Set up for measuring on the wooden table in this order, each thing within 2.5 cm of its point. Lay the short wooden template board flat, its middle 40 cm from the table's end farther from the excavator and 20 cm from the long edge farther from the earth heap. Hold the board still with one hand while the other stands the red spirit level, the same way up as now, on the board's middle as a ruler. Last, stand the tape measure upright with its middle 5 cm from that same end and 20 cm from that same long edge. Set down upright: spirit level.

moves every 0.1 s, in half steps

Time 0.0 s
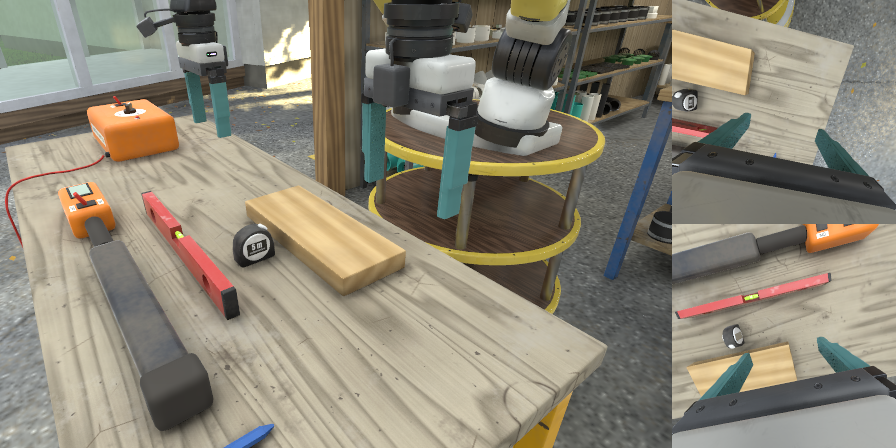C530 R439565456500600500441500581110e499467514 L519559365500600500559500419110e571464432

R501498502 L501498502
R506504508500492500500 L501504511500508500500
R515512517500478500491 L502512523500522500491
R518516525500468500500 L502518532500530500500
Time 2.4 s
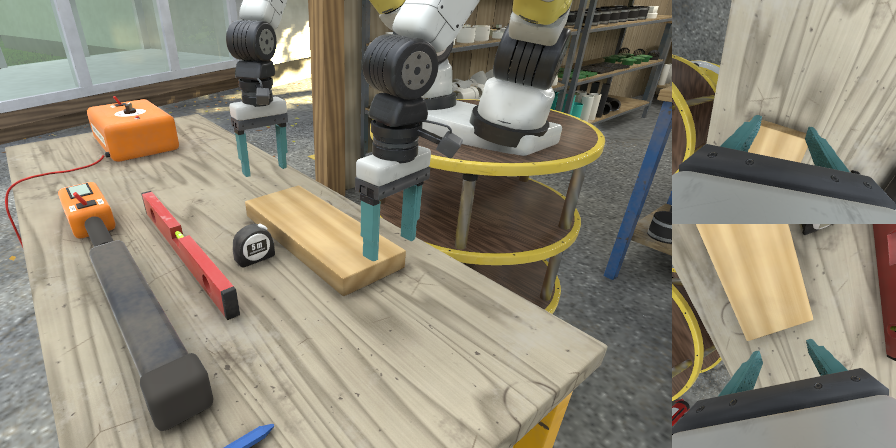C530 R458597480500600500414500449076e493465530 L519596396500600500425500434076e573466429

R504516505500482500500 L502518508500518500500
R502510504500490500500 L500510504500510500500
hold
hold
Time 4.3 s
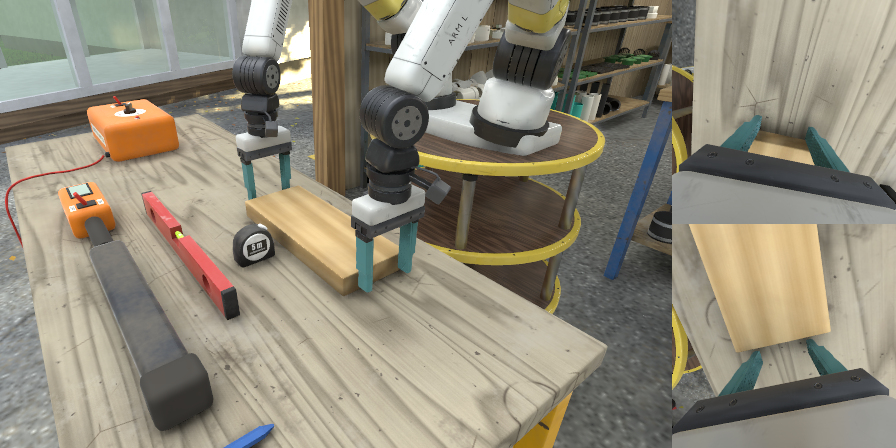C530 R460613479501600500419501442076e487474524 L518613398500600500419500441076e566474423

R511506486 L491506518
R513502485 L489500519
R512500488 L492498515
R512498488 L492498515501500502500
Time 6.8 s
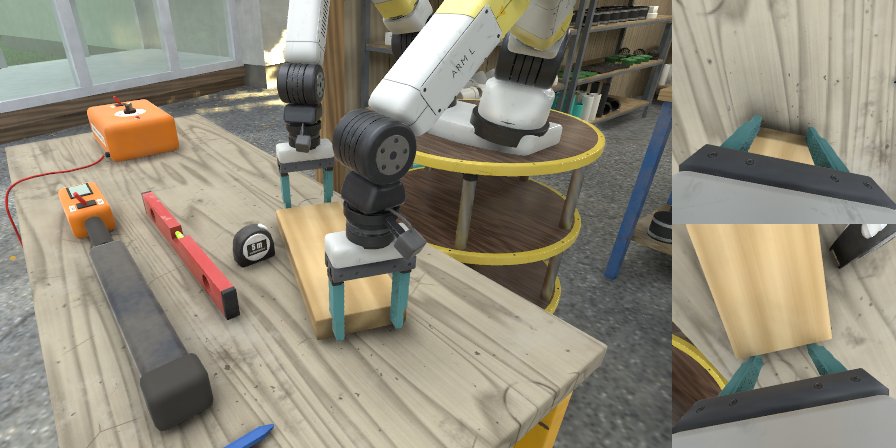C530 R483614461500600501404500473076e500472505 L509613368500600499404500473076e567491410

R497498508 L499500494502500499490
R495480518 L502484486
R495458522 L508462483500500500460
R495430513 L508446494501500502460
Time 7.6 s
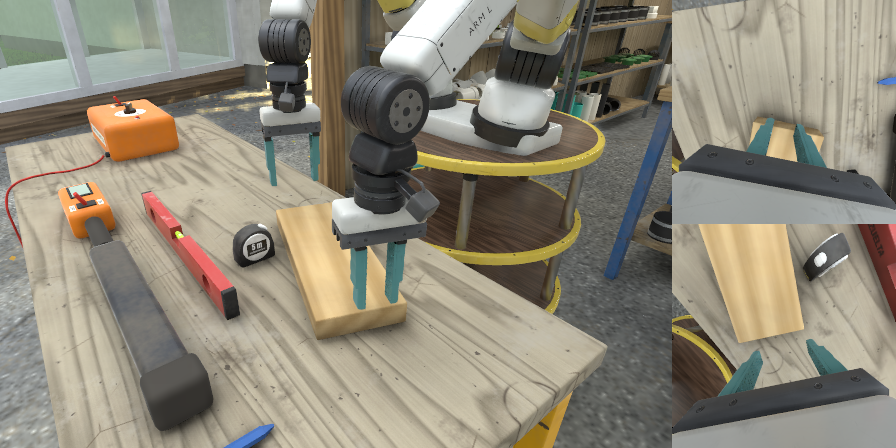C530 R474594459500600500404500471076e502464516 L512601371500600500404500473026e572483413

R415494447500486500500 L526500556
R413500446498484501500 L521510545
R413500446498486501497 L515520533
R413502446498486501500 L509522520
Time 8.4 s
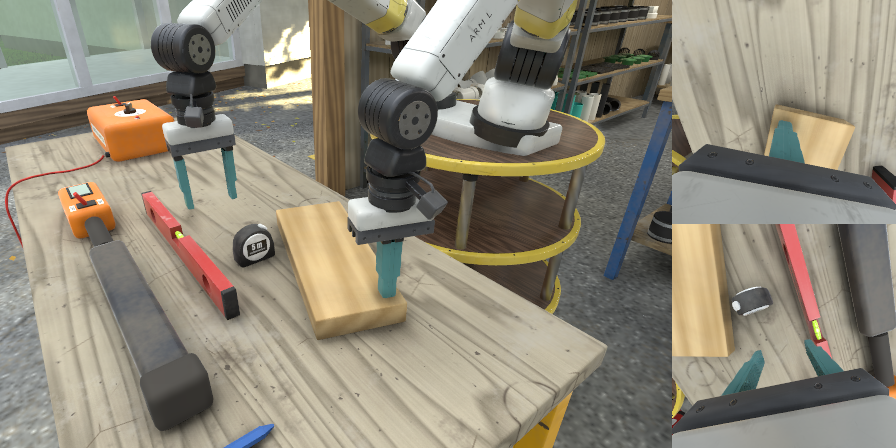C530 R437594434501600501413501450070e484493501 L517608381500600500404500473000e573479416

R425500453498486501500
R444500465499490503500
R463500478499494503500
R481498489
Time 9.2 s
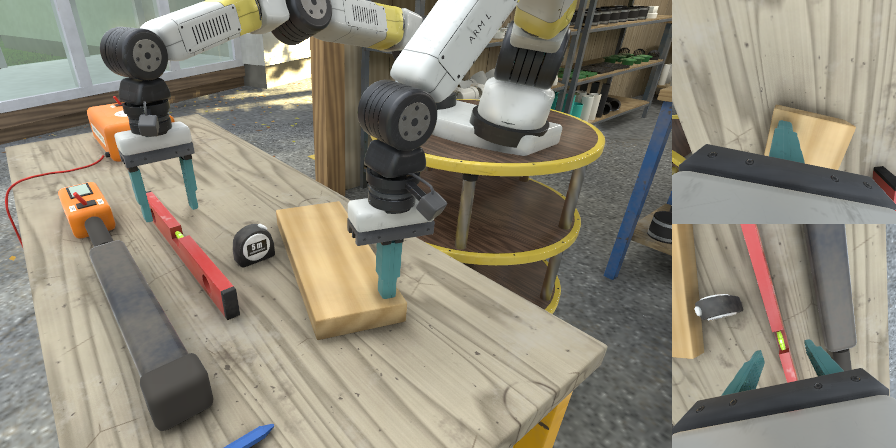C530 R423595426501600500417501444070e482516491 L517608381500600500404500473000e573480415

R504512503 L501504502
R506528504498498501496 L501506502
R508548503 L501508502
R510560502500498500486
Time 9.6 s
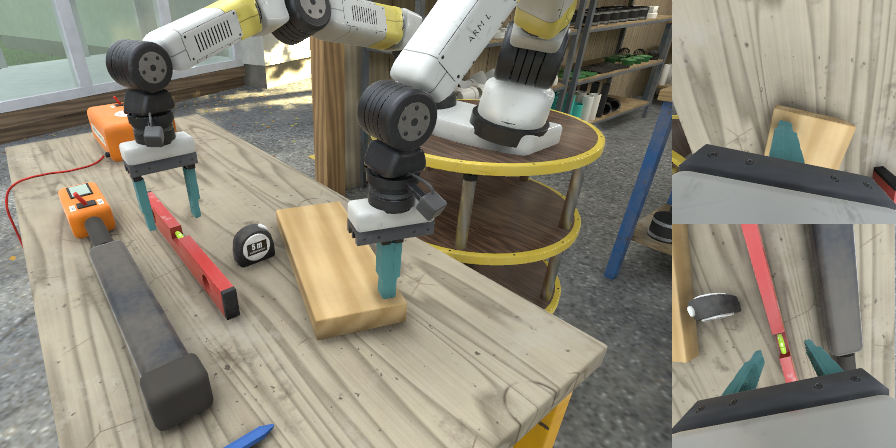C530 R424599426500600500418500443070e481517491 L517608381500600500404500473000e572480415

R510560502
R507550501500500500485
R505536502
R505526502
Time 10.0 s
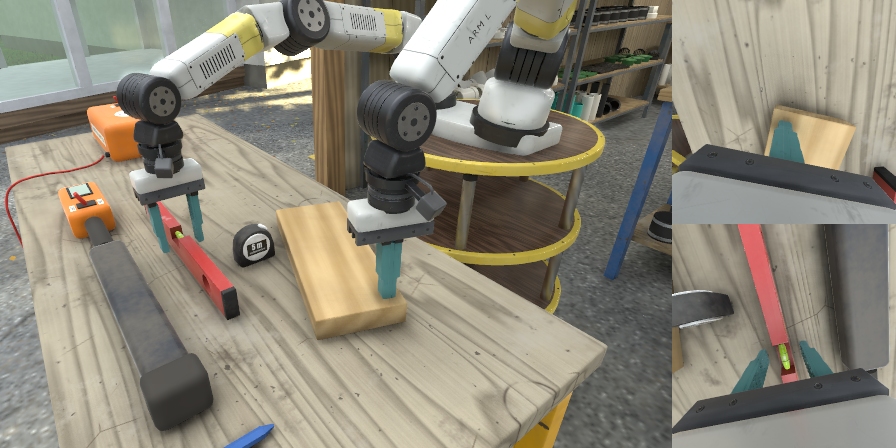C530 R425612425501600500418501442054e480522490 L517608381500600500404500473000e572480415

R504510503
R504502503
hold
hold
R503498501500500500460
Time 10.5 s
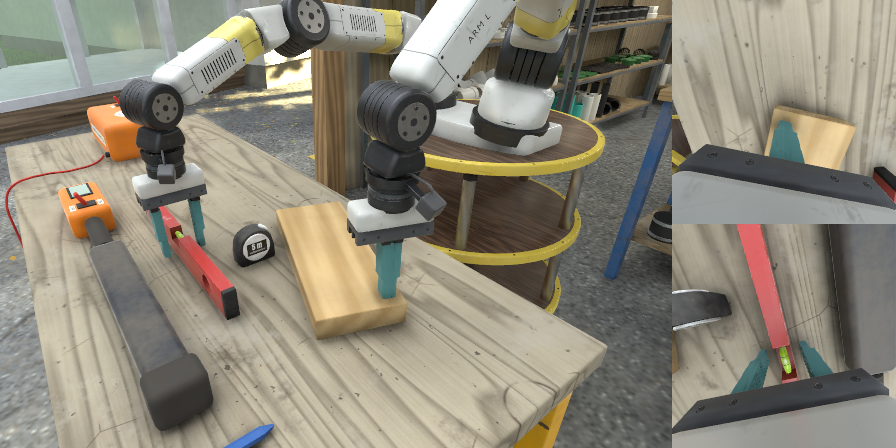C530 R425614425500600500418500442054e480522490 L517608381500600500404500473000e572480415

R503498501500500500460
R502498504498500501460
R502498504
hold
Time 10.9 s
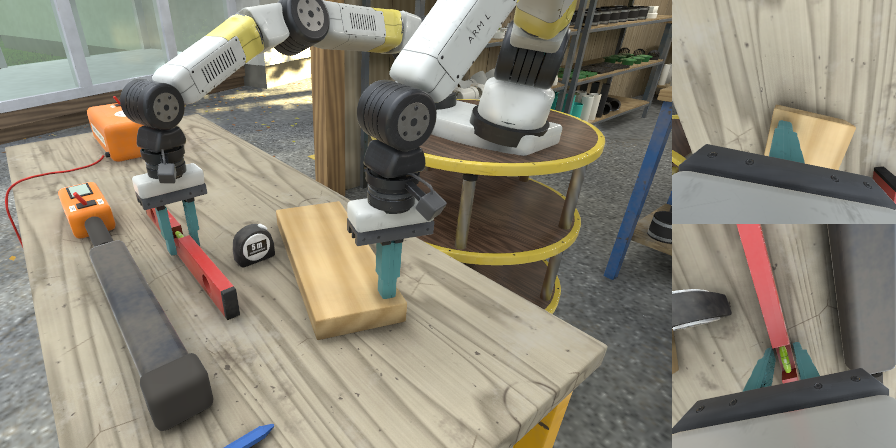C530 R425614425500600500418500443023e480521491 L517608381500600500404500473000e572480415

R503498501500500500467
hold
R504498503500500500500
R502492504
R502480504
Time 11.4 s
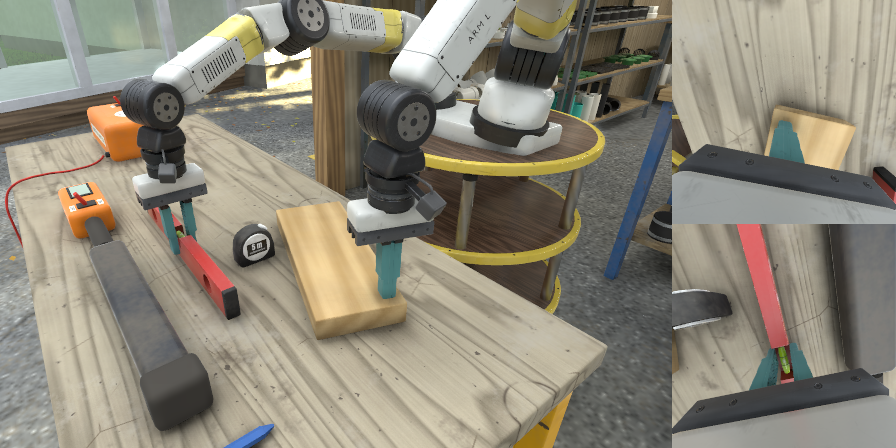C530 R426614425500600500418500442022e480521491 L517608381500600500404500473000e572480415

R501460502
R503440501
R503428501
R501424502
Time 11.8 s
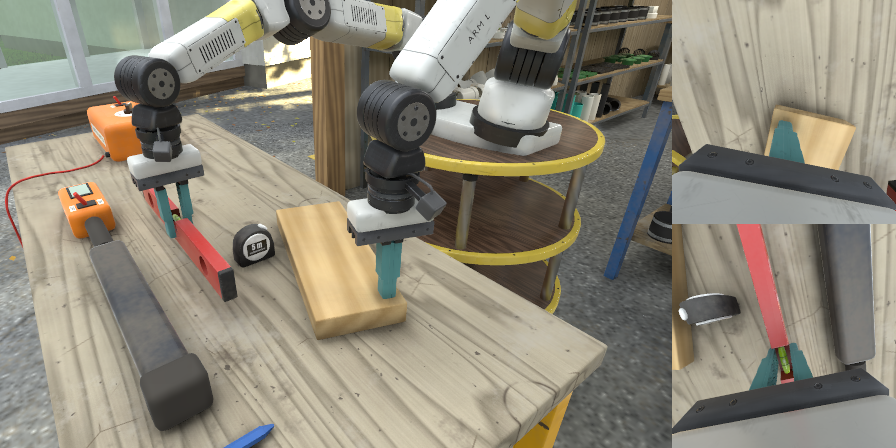C530 R425605425500600500418500442022e481515492 L517608381500600500404500473000e572480415

R502436504
R502454504
R502472504
R502486504
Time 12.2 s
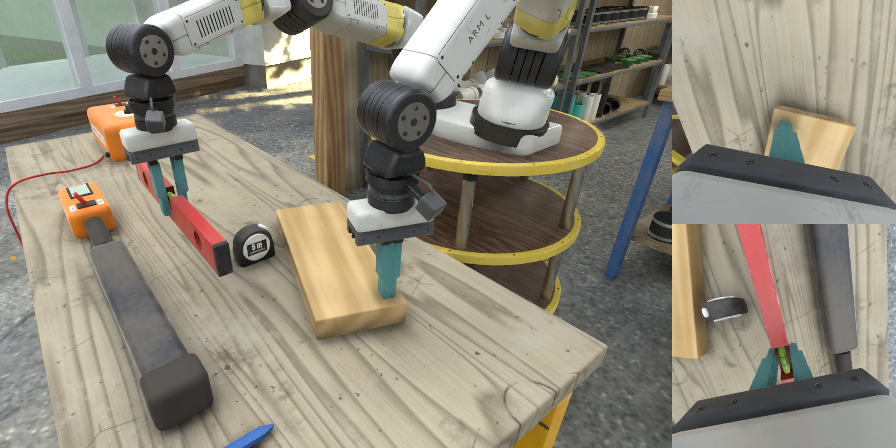C530 R425593425500600500418500442022e482511492 L517608381500600500404500473000e572480415

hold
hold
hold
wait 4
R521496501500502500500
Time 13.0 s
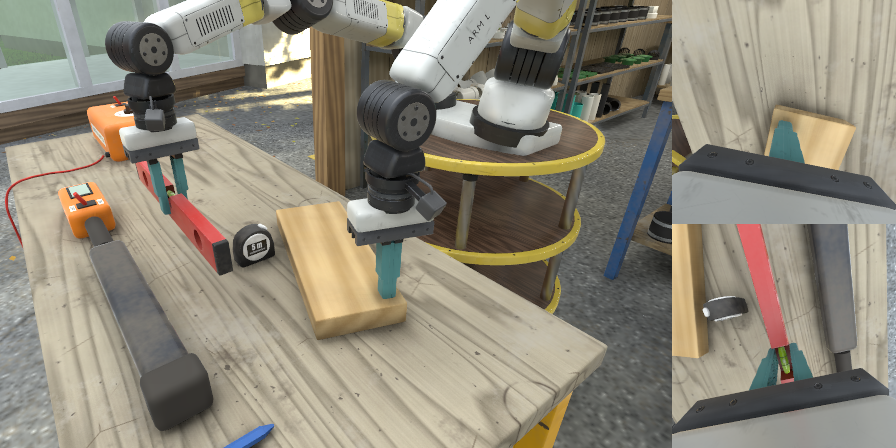C530 R425593425500600500418500442022e482511492 L517608381500600500404500473000e572480415

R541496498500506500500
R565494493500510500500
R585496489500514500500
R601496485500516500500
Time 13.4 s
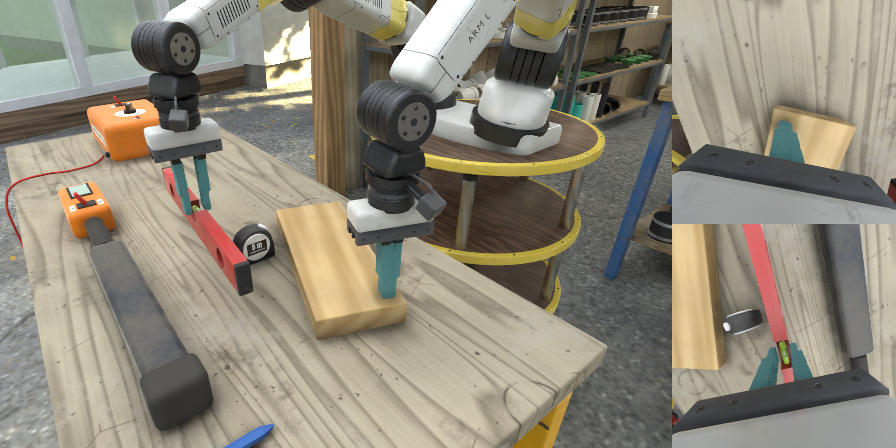C530 R438592423500600500414500449009e486499494 L517608381500600500404500473000e572480415

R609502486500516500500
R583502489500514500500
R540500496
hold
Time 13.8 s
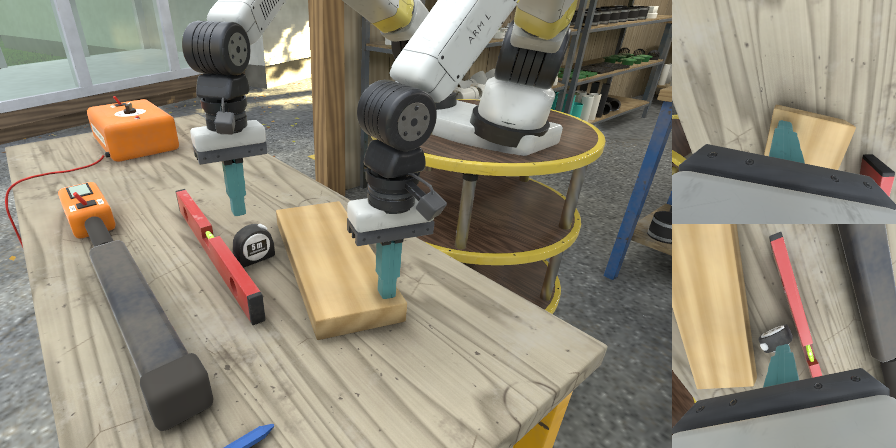C530 R455593421499600500410499457000e493490493 L517608381500600500404500473000e572480415

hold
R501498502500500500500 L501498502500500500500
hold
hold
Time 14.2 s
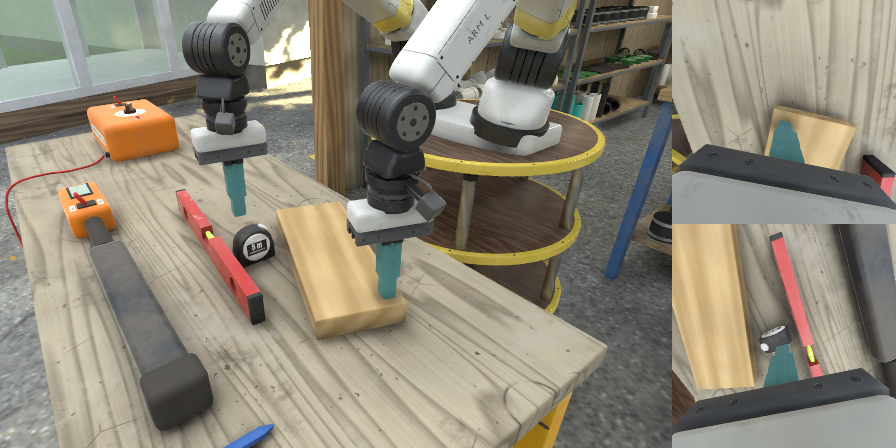C530 R455593421500600500410500457000e493490493 L517608381501600500404501473000e572480415

hold
hold
R492500506500498500525 L502504504
R480500509500496500540 L501508502
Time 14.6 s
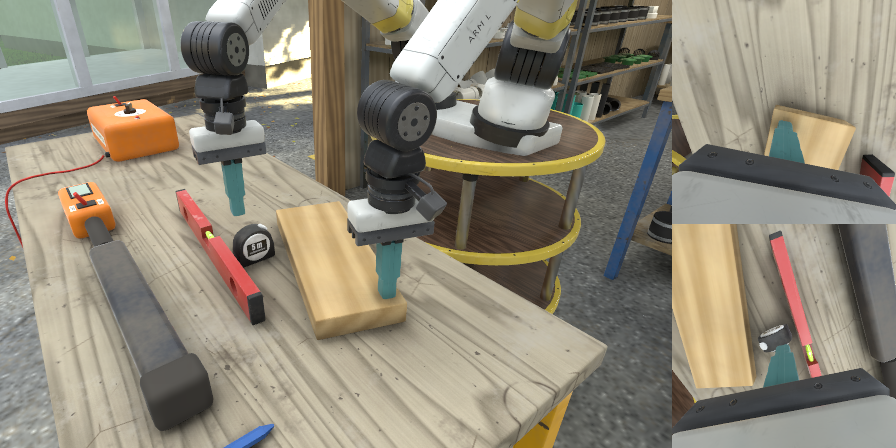C530 R454593421499600500410500456000e493490493 L517608381500600500404500473000e572480415

R464500513500494500540
R453502513500494500540
R450502515499494498540
R454502515499492498540
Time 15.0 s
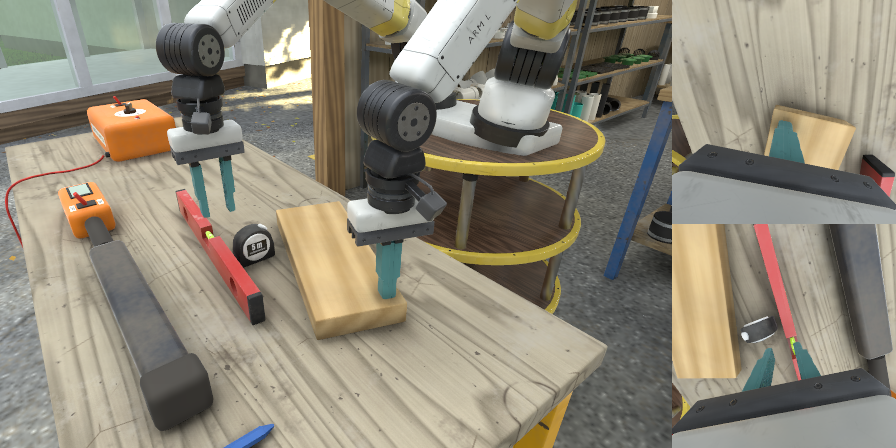C530 R444593424500600500412500452045e489495494 L517608381500600500404500473000e572480415

R464500513500494500536
R476500509500496500500 L502510504
hold
R498498501
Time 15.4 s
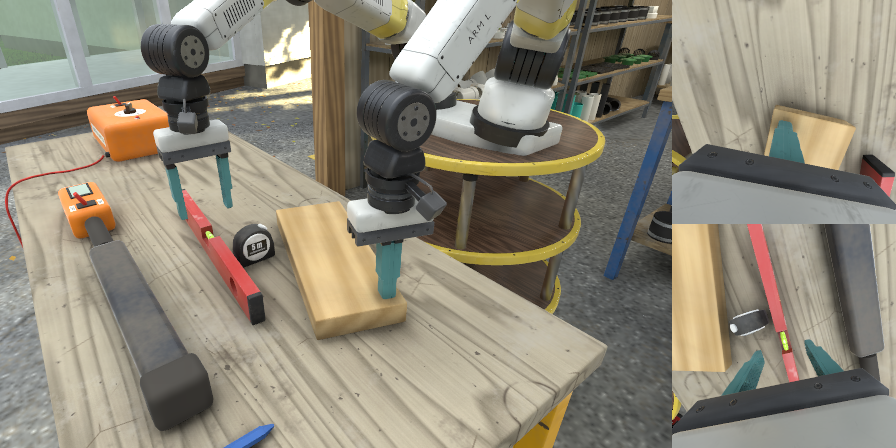C530 R439594425501600500414501449070e486498495 L517608381500600500404500473000e572480415

hold
hold
R502514504
R501532502499500503496
R501552502
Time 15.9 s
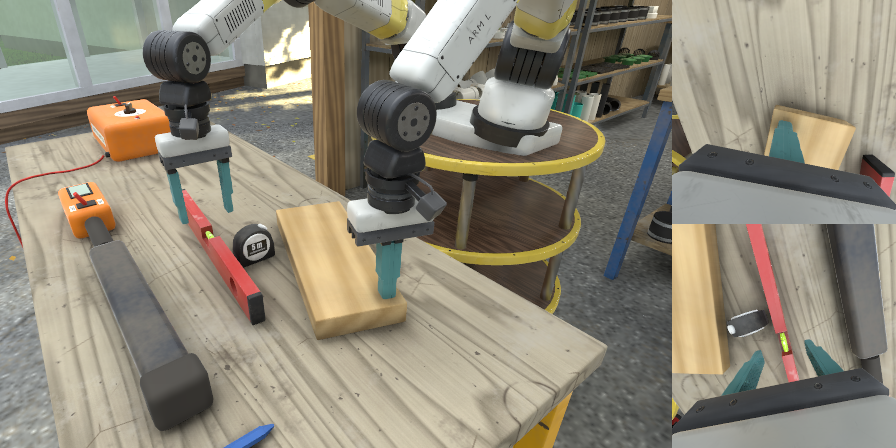C530 R439597425500600500414500449070e486499494 L517608381500600500404500473000e572480415

R501562502500500500486
R500562504
R500554504
R501540502
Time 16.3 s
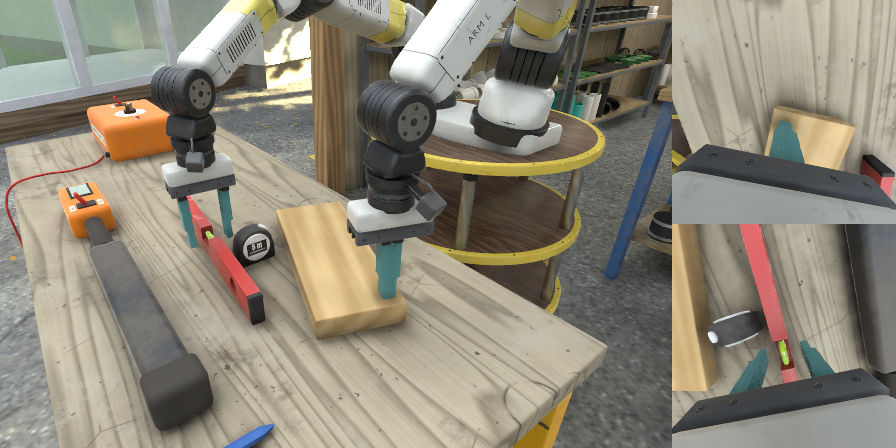C530 R439610425500600500414500449056e484506492 L517608381500600500404500473000e572480415

R501526502
R501512502
R501504502500500500497
R501498502500500500497
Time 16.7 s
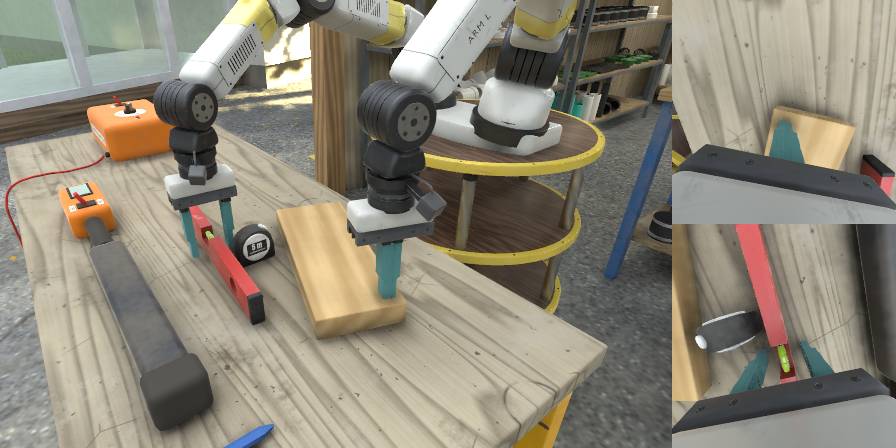C530 R439614425500600500414500449056e484509492 L517608381500600500404500473000e572480415

hold
R501498502498500501497
hold
hold
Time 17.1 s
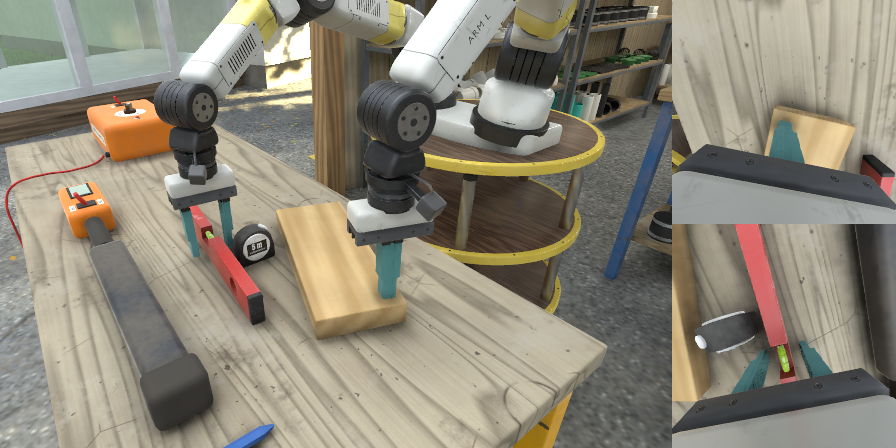C530 R439614425500600500414500449053e484508492 L517608381500600500404500473000e572480415

hold
R504498503500500500460
R504498503500500500460
R501498502500500500468
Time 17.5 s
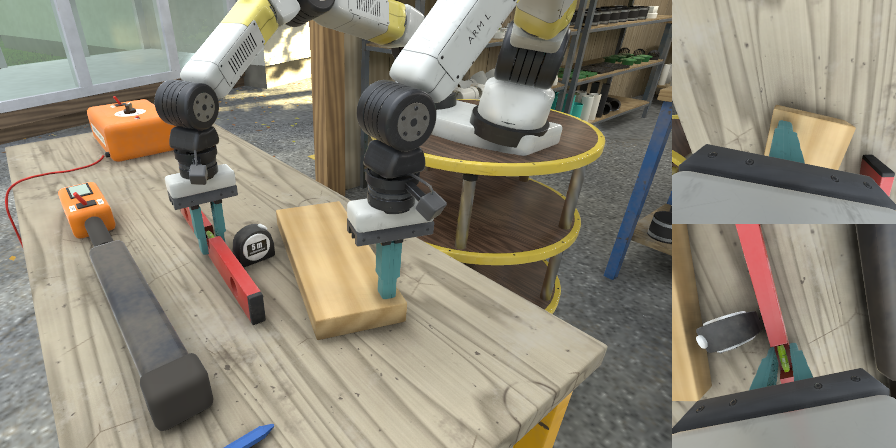C530 R439614425500600500414500449022e484508492 L517608381500600500404500473000e572480415

hold
R501492502
R501480502
R501460502
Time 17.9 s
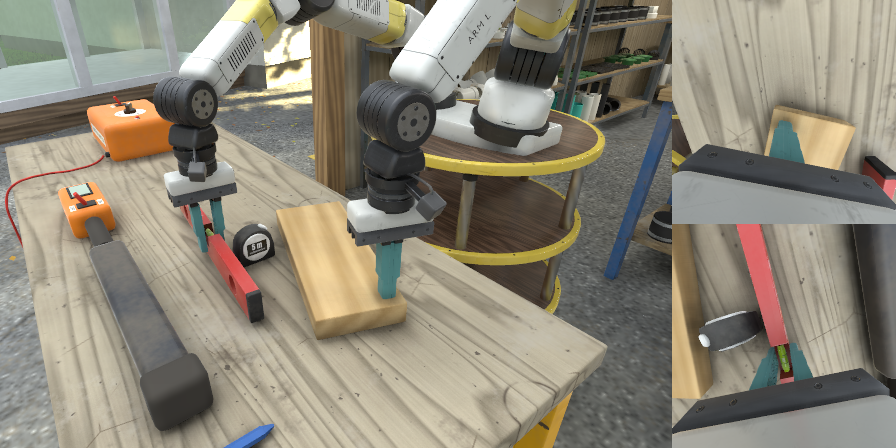C530 R439612425500600500414500450022e484507492 L517608381500600500404500473000e572480415

R501440502
R500428500
R501426502
R501436502
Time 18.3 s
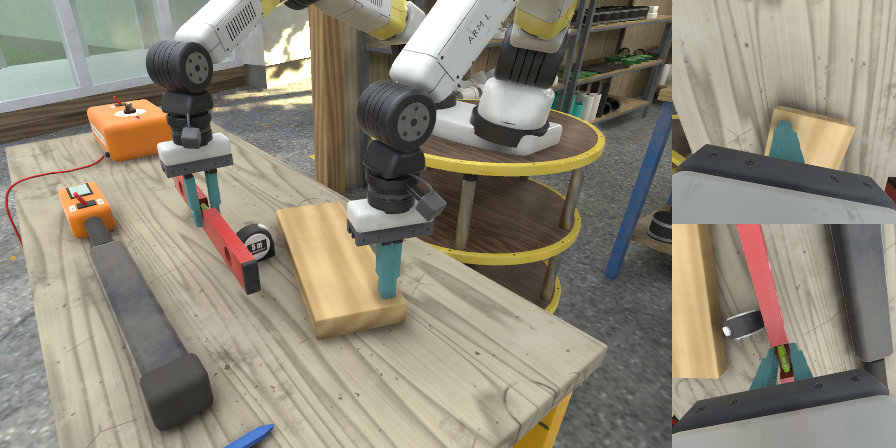C530 R439598425500600500414500449022e486500494 L517608381500600500404500473000e572480415

R501452502
R501472502
R501486502
hold
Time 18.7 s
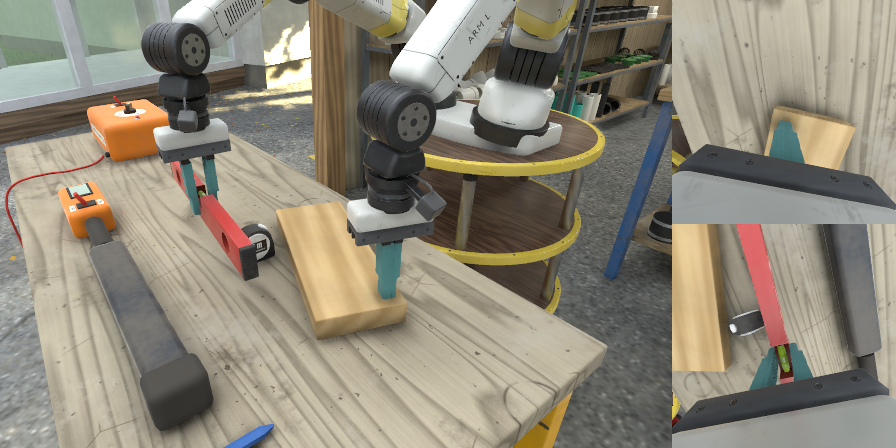C530 R439593425500600500414500449022e486498495 L517608381500600500404500473000e572480415

hold
R517496499500502500500
R538496496500506500500
R564494490500508500500
R583496488500512500500
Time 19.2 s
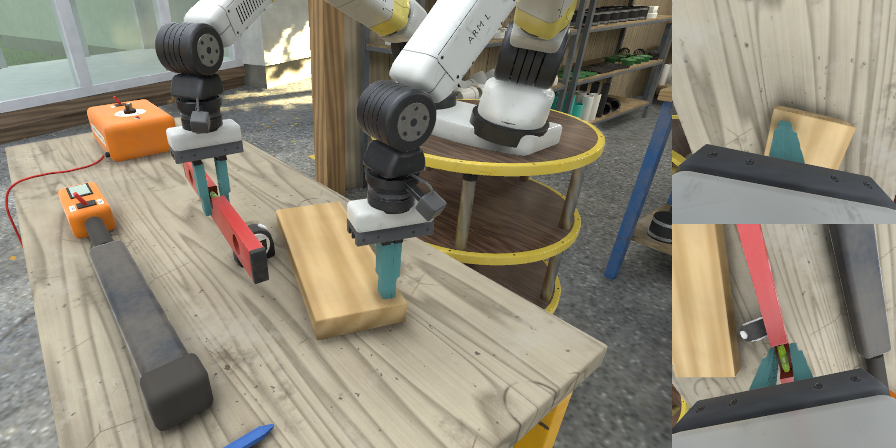C530 R444593424500600500412500452022e489493495 L517608381500600500404500473000e572480415

R598496483500514500500
R604496482500514500500
R607494483500514500500
R607498483500516500500
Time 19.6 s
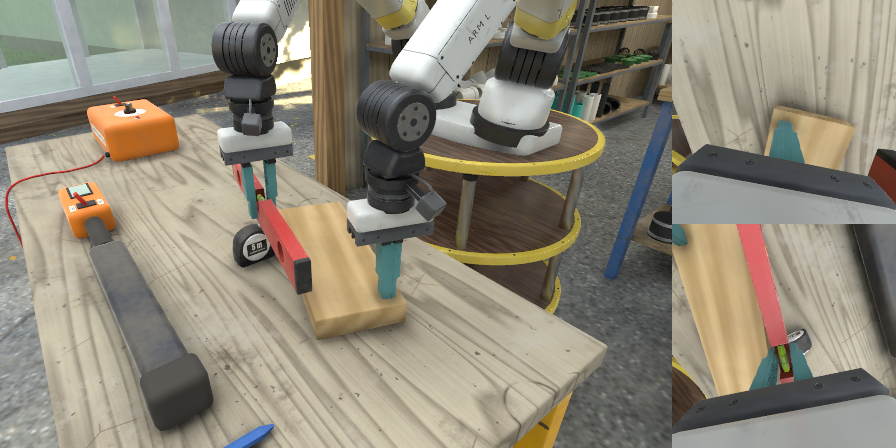C530 R469593420500600500407500464022e499484492 L517608381500600500404500473000e572480415

R604506482499516498500
R601518484499514498500
R584528487500508500500
R565534492
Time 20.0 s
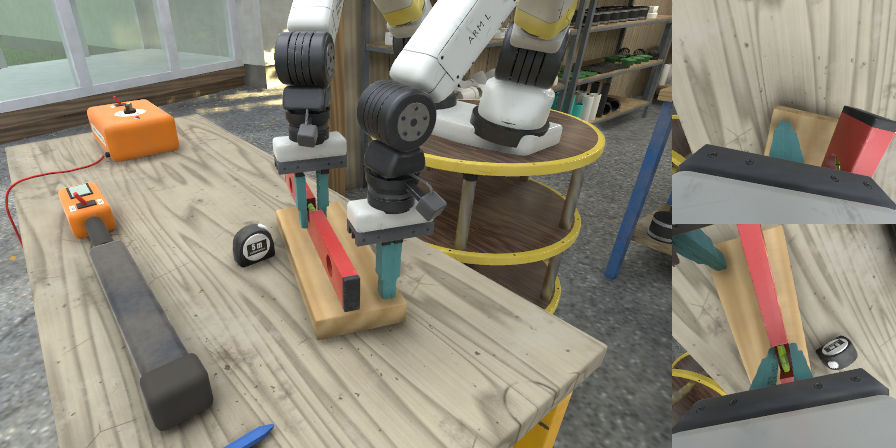C530 R490597416500600500404500474022e509480487 L517608381500600500404500473000e572480415

R540530496 L502510504
R520522500
R507516501
R503512501
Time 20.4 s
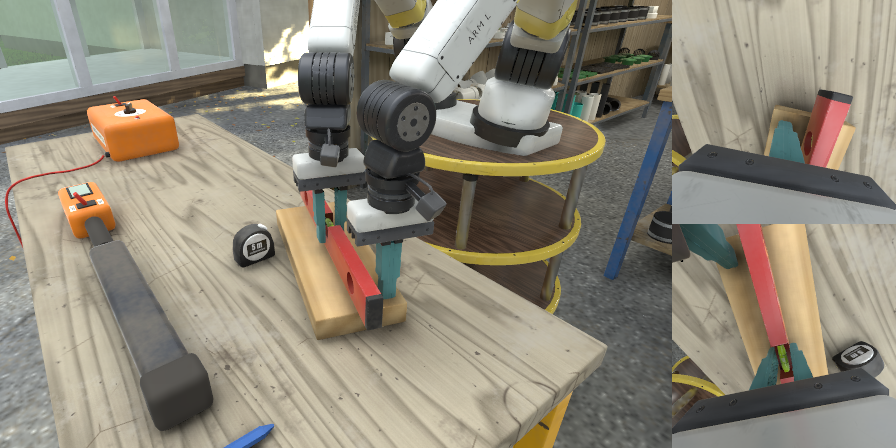C530 R495604415500600500404500473022e511483484 L517608381500600500404500473000e572480415

R501506502
hold
hold
R501500502500500500538
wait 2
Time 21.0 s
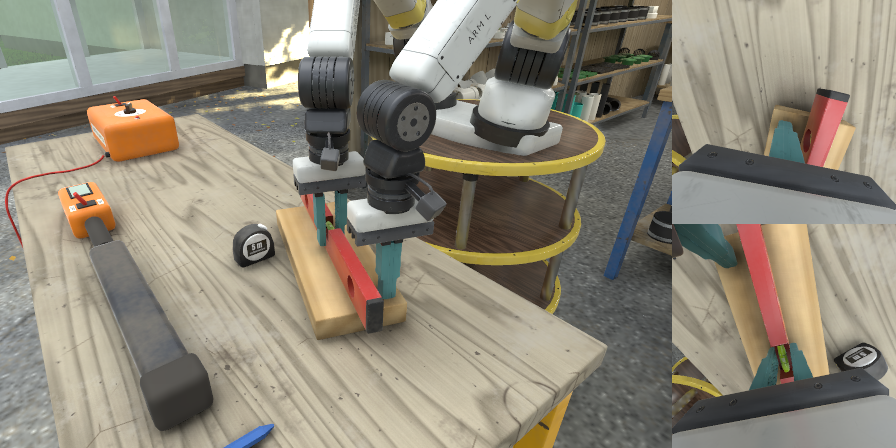C530 R495605415500600500404500473028e511483484 L517608381500600500404500473000e572480415

hold
hold
hold
R499490503
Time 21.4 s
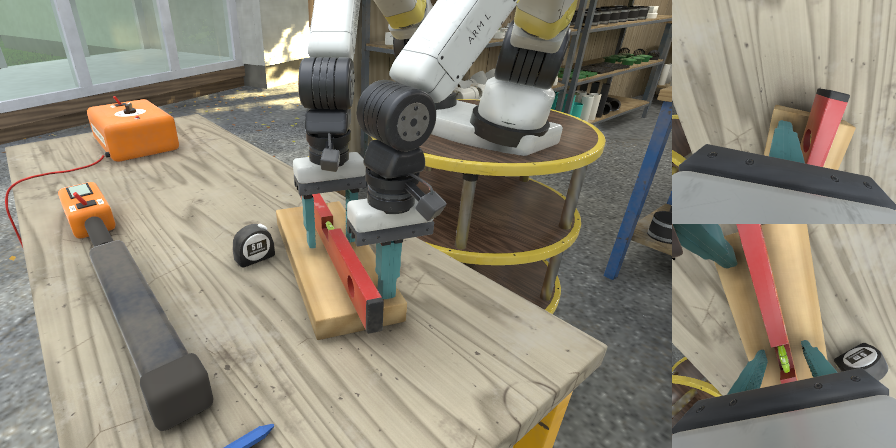C530 R496605415500600500404500473060e511483484 L517608381500600500404500473000e572480415

R499474503
R501450502
R502428504
R501412506
